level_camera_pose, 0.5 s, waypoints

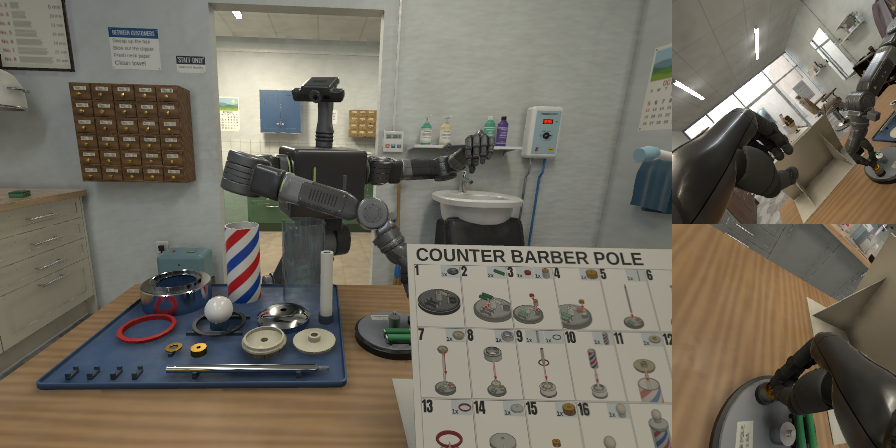R 188 324 674, 3 100 -1, 92 -3 -38, 0, tips 14 40 124, 23 48 125, 6 47 123, -10 42 59, -21 41 54. L 387 31 944, -23 71 -66, 36 70 62, 16, tips 15 -31 124, 21 -62 125, 4 -62 126, -12 -62 122, -28 -65 109. Base. Camera 397, 0 22 98, 100 -2 0
R547581419503600499592497462000t500500500i500500500m500500500r500500500l500500500 L597508486477571434536570562016t500500500i500500500m500500500r500500500l500500500 B500500500

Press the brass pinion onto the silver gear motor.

R546586419502600500592498462000t502515495i499495498m499497500r500501498l500501498 Li500499500
